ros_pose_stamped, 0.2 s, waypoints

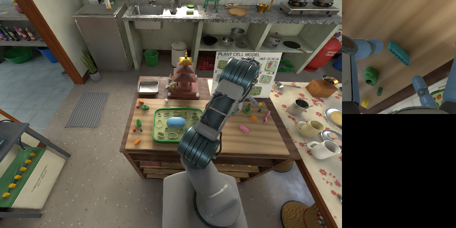R 583 -240 73, 0 -9 -100, 100 -3 0, 74, tips 0 -46 157, 124 0 139, 0 47 158, -124 0 138. Base. Camera 14 163 742, 60 0 -80, 0 -100 0
pose: {position: {x: 0.5827, y: -0.2405, z: 0.0730}, orientation: {x: 0.718, y: 0.694, z: -0.032, w: 0.032}}
gripper: {position: 0.0737}
thumb: {thumb_x: 0.0000, thumb_y: -0.0462, thumb_z: 0.1573}
index: {index_x: 0.1236, index_y: 0.0000, index_z: 0.1385}
middle: {middle_x: 0.0000, middle_y: 0.0465, middle_z: 0.1576}
ring: {ring_x: -0.1238, ring_y: 0.0000, ring_z: 0.1383}
base: {forward: 0.0000, left: 0.0000, turn_left: 0.000}

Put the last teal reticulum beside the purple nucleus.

pose: {position: {x: 0.5817, y: -0.2414, z: 0.0539}, orientation: {x: 0.719, y: 0.694, z: -0.032, w: 0.033}}
gripper: {position: 0.0649}
thumb: {thumb_x: 0.0000, thumb_y: -0.0412, thumb_z: 0.1573}
index: {index_x: 0.1239, index_y: 0.0000, index_z: 0.1382}
middle: {middle_x: 0.0000, middle_y: 0.0415, middle_z: 0.1576}
ring: {ring_x: -0.1239, ring_y: 0.0000, ring_z: 0.1379}
